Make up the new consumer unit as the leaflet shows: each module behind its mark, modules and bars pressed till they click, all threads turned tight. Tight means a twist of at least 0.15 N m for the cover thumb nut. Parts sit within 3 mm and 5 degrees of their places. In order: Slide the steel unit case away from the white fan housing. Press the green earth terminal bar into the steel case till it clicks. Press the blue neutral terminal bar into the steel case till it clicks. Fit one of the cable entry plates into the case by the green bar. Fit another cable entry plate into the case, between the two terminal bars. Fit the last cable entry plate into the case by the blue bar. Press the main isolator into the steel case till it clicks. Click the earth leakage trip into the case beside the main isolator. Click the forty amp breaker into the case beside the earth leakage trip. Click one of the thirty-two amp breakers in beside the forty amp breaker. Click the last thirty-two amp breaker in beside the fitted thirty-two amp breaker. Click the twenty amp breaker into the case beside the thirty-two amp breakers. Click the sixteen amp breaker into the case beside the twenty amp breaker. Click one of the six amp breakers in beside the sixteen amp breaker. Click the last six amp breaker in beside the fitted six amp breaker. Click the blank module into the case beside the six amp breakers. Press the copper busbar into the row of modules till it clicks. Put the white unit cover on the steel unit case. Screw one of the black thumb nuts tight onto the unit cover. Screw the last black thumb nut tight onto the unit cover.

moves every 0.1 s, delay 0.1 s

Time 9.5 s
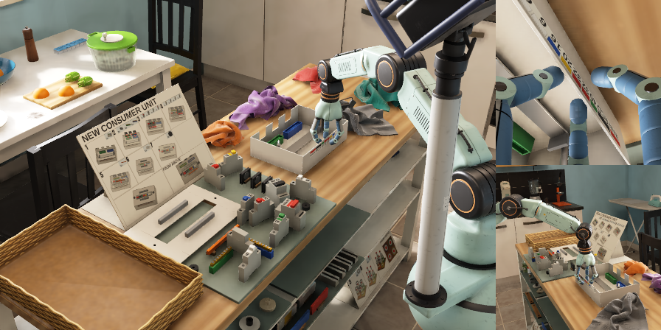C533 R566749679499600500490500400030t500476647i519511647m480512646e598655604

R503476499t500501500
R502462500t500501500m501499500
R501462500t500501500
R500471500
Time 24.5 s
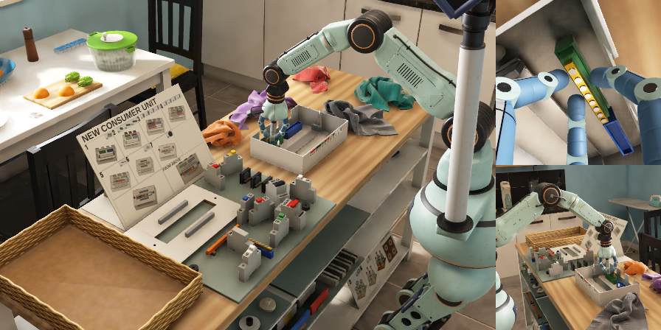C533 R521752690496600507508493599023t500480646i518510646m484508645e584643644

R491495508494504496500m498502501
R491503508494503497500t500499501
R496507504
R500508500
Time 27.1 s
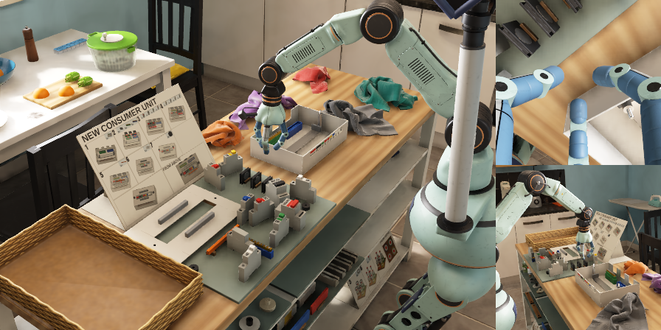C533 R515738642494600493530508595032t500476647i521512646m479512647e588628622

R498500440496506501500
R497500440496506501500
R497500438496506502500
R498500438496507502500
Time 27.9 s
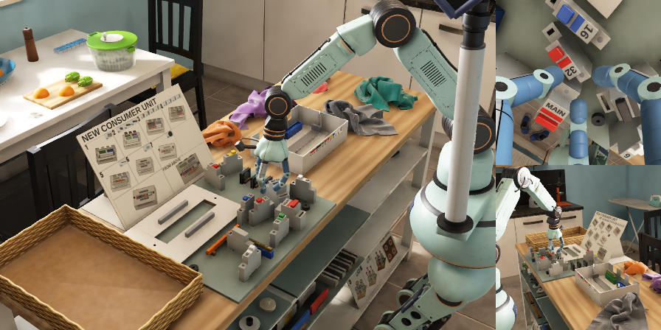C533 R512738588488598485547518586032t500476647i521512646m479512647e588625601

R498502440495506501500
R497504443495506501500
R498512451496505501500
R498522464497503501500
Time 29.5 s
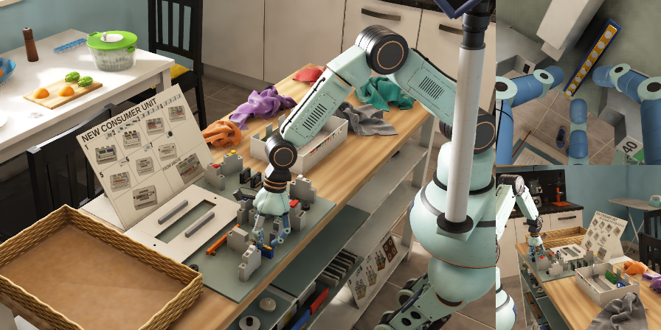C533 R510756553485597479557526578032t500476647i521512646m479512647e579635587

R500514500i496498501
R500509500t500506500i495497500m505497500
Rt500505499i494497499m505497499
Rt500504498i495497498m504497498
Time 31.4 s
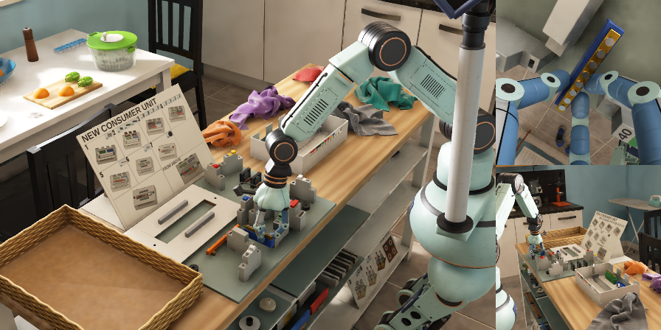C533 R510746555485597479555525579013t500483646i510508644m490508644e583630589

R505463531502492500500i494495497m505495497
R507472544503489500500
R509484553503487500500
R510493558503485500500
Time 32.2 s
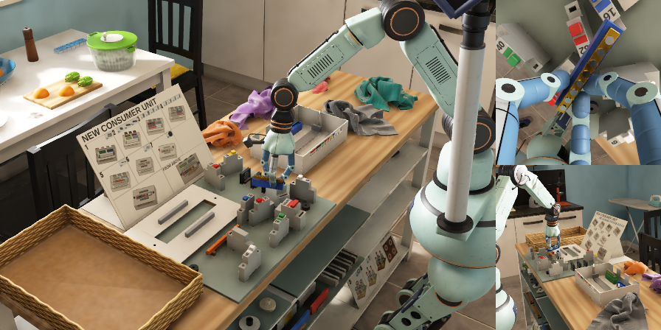C533 R519733599491598482519519596012t500483646i509508644m491508644e594620609

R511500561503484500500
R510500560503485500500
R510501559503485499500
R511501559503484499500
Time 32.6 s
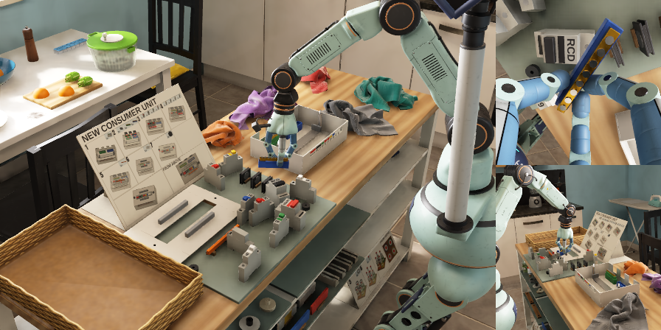C533 R524733626496599484496516599012t500483646i509508644m491508644e595621619

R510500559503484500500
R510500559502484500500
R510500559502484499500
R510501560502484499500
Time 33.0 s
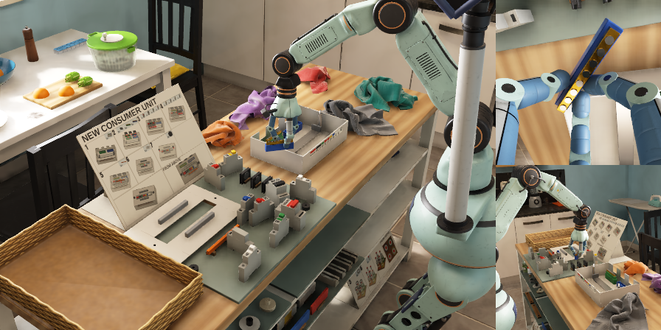C533 R529733653500599486471514595004t500487644i507506643m493506643e595625629

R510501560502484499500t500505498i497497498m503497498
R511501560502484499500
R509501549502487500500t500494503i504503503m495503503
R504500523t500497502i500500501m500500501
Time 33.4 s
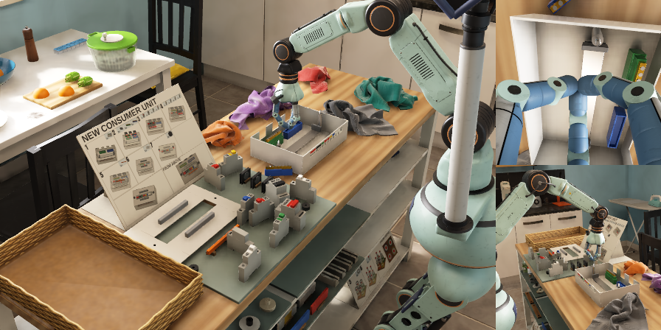C533 R534733678503599488450512586002t500490644i507504643m493504643e594631640

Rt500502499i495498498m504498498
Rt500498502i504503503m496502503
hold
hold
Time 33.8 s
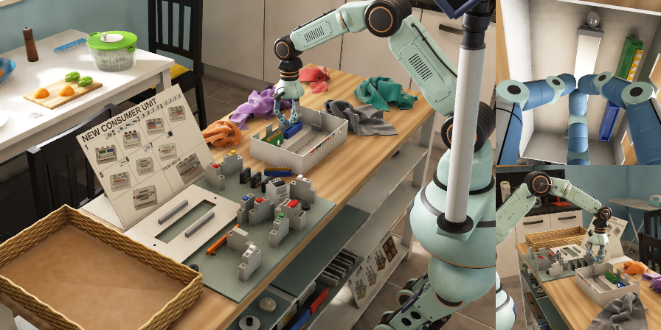C533 R534733679503599489450512586009t500487646i510506646m489506646e594631641

R498501497501495501500t500490501i510505501m491506501
R496502492501488502500t500491500
R493504485503477502500
R489506480504467503500
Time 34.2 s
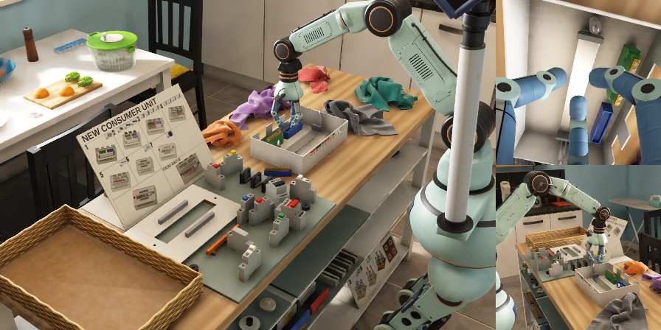C533 R532734675503600492434508574028t500477647i519511647m481511647e593630638

R487506476505462503500
R486507474506459503500
R486508473506457502500
R486509473506456500500
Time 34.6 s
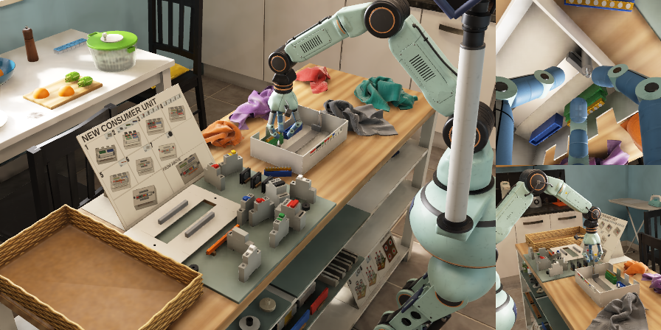C533 R527737666502600500405501530030t500477647i520511647m480512647e592629633

R486513474506456499500
R486517475506459498500
R488524477506464498500
R491529482505471498500
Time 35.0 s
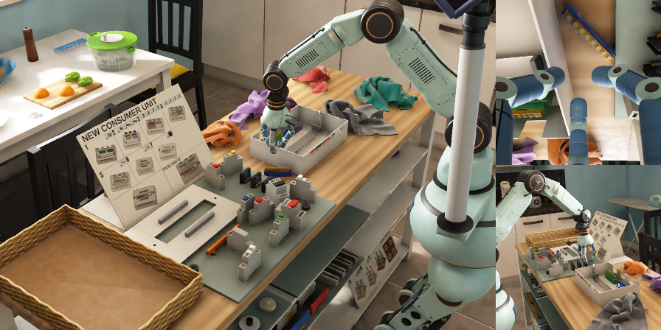C533 R520745654500599512408505461030t500477647i520511647m480512647e586631625

R495524490503483499500
R498516496
R500508500
hold
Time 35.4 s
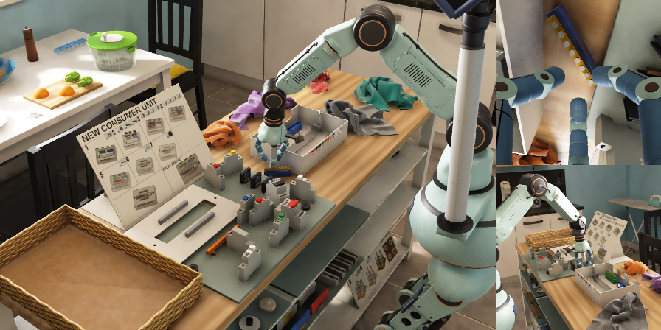C533 R518753651499599514415507447030t500477647i520511647m480512647e582634624

R500500500500500500500
hold
hold
R500503500
R500507500
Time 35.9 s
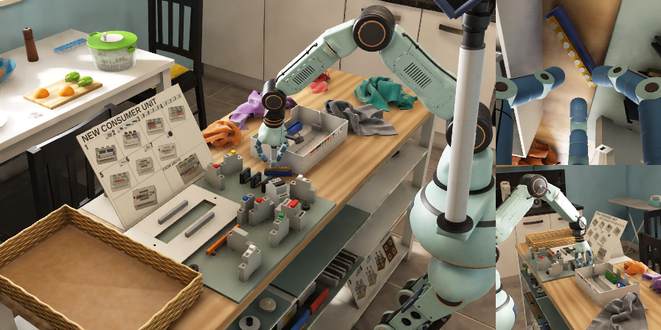C533 R518753651499599514415507447030t500477647i520511647m480512647e582635624

R500514500
R500519500t500505500i495497500m504497500
R500517500
R500511500t500505500i495497500m505497500
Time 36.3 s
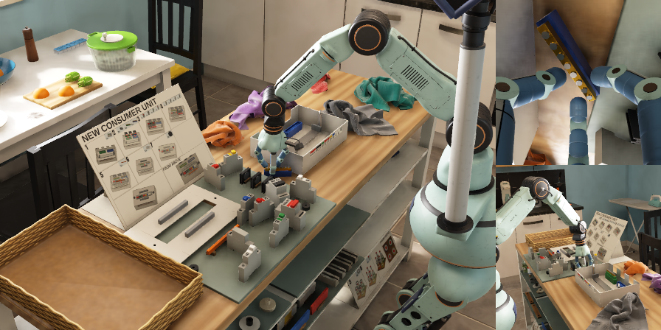C533 R518760651500599514415507447023t500481647i517509647m483510647e579638625

R500506501t500501500i498499499m501499499
Rt500503498i494497497m505498497
R500501500t500507497i490494495m509496496
Rt500507497i489494495m509495496
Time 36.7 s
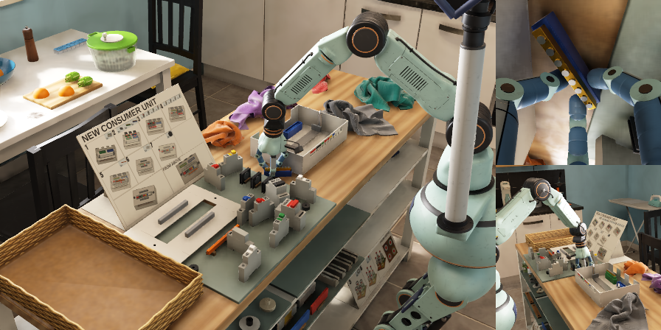C533 R518762652499599514415507447018t500483646i516509647m486507645e578639625

Rt500505498i491495496m506497497
Rm505499498
hold
hold
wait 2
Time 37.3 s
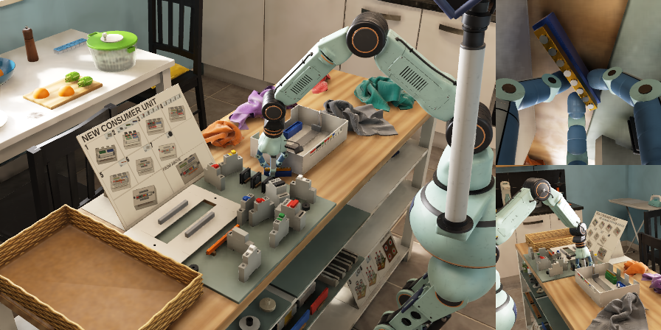C533 R518762652499599514415507447015t500484645i515509647m487505645e578639625

R500500500
R500495500
R500489500
R500478500
R500469500
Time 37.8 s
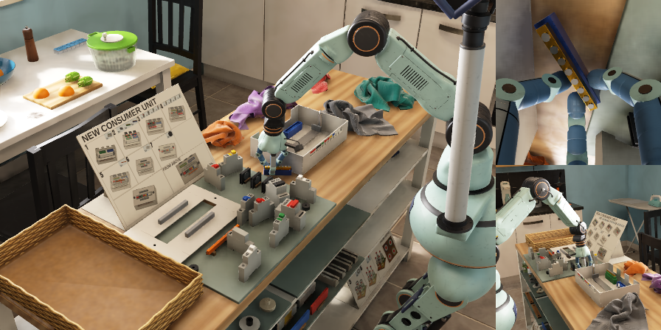C533 R518758652499599514415507447015t500485645i515509647m487505645e580636625

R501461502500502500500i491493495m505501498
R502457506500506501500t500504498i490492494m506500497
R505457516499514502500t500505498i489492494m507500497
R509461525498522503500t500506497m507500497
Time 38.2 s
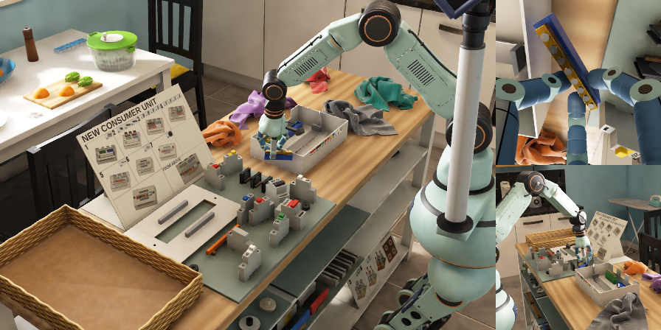C533 R519741653499599514412505454015t500485645i516509647m488505644e589628624

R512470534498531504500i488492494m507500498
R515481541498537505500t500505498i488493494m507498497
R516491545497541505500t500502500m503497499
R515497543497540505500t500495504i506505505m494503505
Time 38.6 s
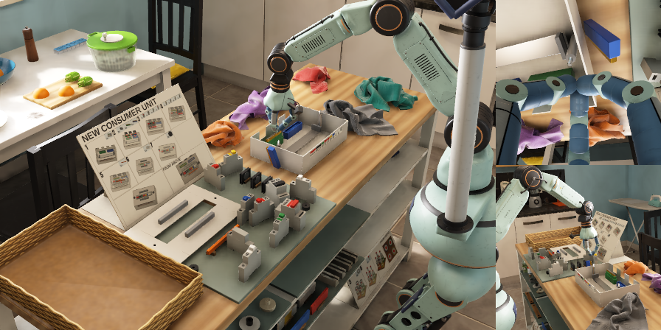C533 R525729669498599512400498501001t500490643i507502642m493504642e595625630

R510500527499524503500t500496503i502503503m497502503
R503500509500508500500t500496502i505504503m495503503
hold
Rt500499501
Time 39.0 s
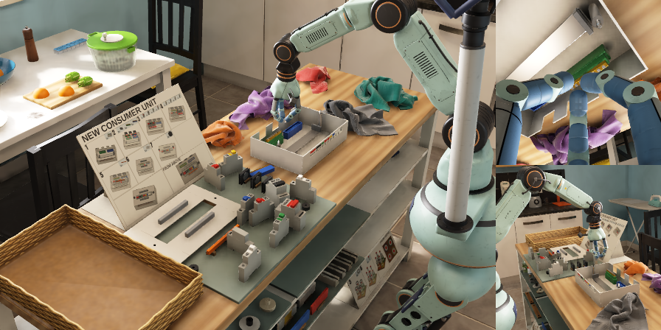C533 R528729679498599510405495531010t500486646i511506646m489506646e595626633

hold
R500500500500500500500t500497500i503502500m497502500
R497503496499503500500t500486500i513508500m487508500
R493507490499506500500t500484500i515509500m485508500
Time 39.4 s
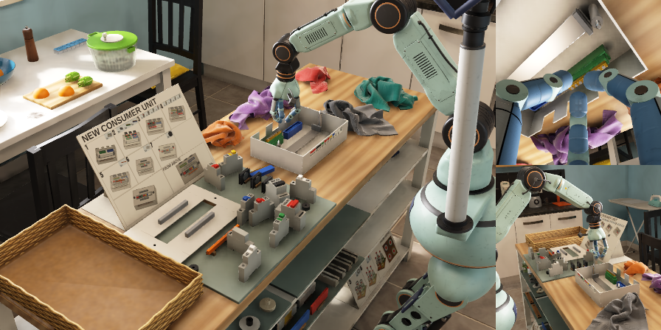C533 R528729678498599510405495532017t500483647i514508646m486508646e595626633

R485514480498513501500
R477520469497520501500
R472526462496525501500
R471530459495527501500
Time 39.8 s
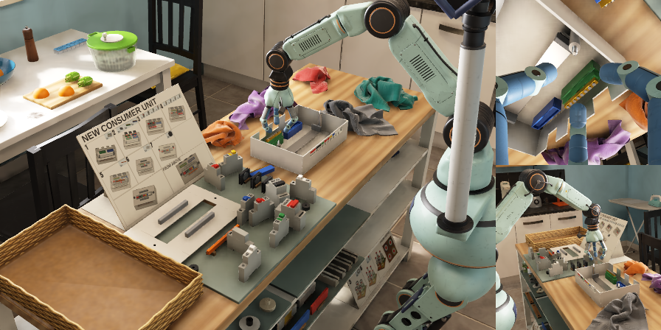C533 R520736668500600507416496554047t500469647i527516646m473515646e587632631

R474531463496524501500
R479531471497520501500
R486525481497513501500
R493517491
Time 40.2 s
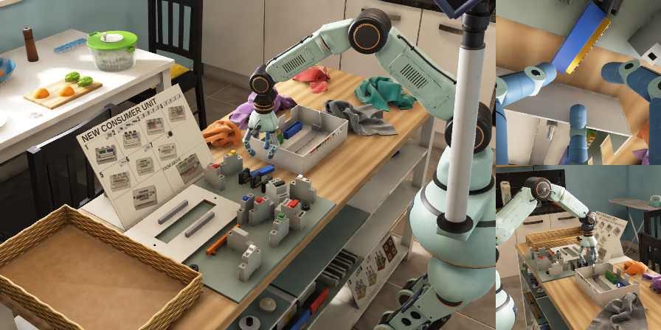C533 R510750653500600501439499579048t500468647i528516646m472516646e578641628

R499509498500501500500
R501503500500501500500
hold
hold
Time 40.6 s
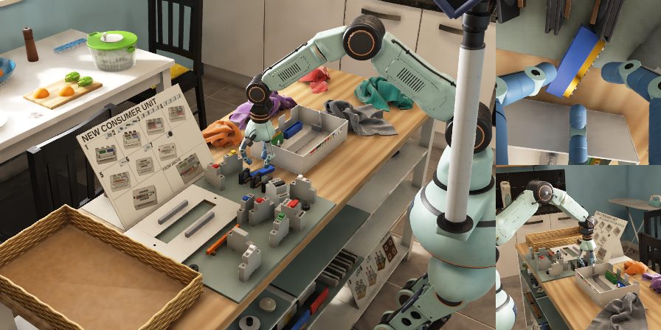C533 R509753652500600500441500581048t500468647i528516646m472516646e577642628

R500502500
R500505500
R500510500
R500514500
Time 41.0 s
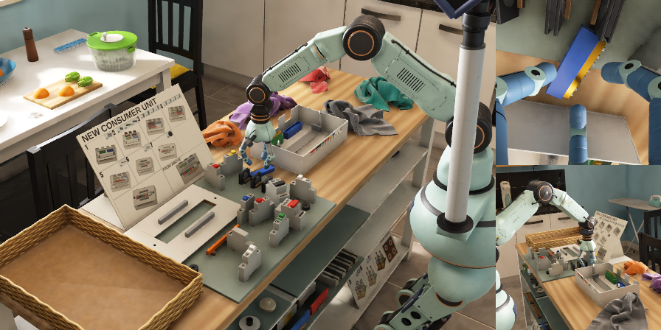C533 R509754652500600500441500581048t500468647i528516646m472516646e576643628

R500515500
R500514500
R500510500
R500506500
